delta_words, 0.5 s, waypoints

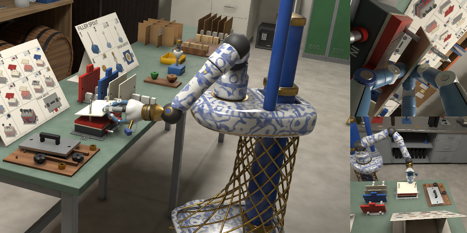R -188 692 1702, -93 17 34, -17 -98 1, 0, tips 0 -11 146, 5 4 145, -6 4 146. Base. Camera 1635, 3 38 93, 100 -8 0

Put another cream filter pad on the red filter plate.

R down 13 tipaway 0 open 4t500514492i483489487m518490487
